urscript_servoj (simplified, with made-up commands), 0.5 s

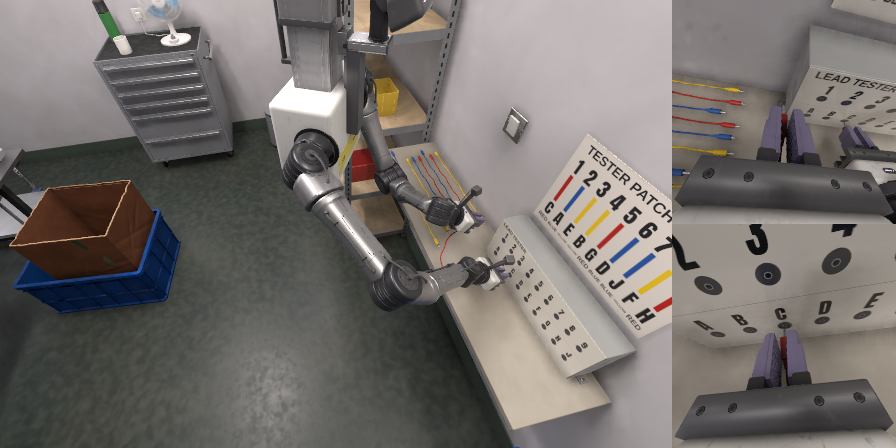R joints 64 33 -101 79 -14 -17 -86, 658 -127 66, 74 47 -47, 54 -84 0, 11. L joints 25 -11 -45 92 -50 -95 -117, 544 -10 176, 76 46 -47, 52 -86 0, 11. Torso joints 453. Base. Camera 335 -807 1004, -22 60 -77, 95 32 -3
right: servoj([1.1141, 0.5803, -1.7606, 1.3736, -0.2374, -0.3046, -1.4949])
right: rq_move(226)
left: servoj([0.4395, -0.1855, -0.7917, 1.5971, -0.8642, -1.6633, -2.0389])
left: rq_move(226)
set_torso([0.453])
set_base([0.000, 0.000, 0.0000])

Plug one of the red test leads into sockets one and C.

right: servoj([1.1465, 0.5189, -1.7830, 1.2917, -0.1986, -0.2810, -1.4921])
right: rq_move(255)
left: servoj([0.4432, -0.1841, -0.7888, 1.5955, -0.8619, -1.6608, -2.0403])
left: rq_move(254)
set_base([0.000, 0.000, -0.0007])
